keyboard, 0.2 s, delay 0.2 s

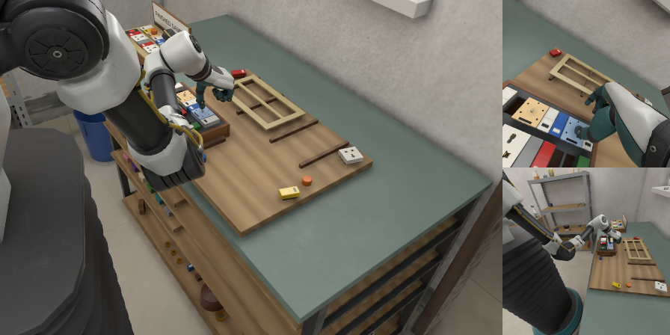R -76 638 962, -11 98 14, 82 1 57, 31, tips 15 15 124, 15 79 125, 6 44 74, -10 40 65, -22 39 60. Base. Camera 743, 3 67 74, 100 -4 0

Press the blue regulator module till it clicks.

> f8 s2 x1
